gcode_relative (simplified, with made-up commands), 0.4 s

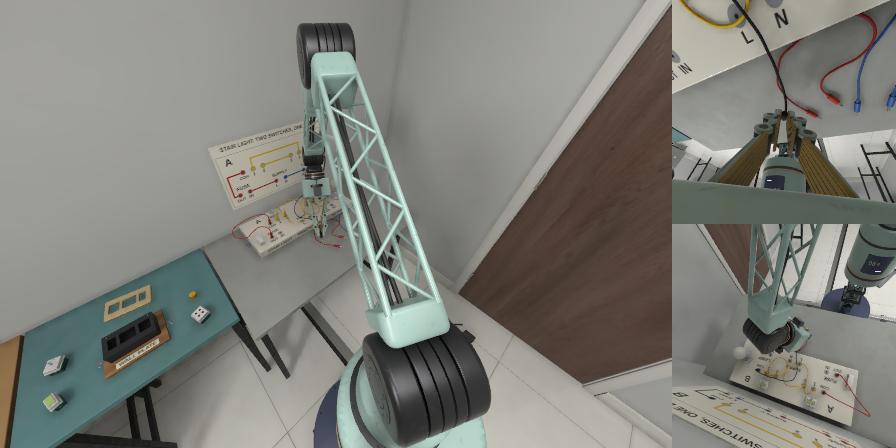R 651 -268 883, -44 26 -86, -48 -88 -2, 11. Base. Camera 43 156 1631, 55 -47 -69, -65 -76 0

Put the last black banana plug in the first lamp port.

G91 G1 X16.8 Y-41.5 Z33.5 A-7.0 B-14.1 C-1.3 S0.1
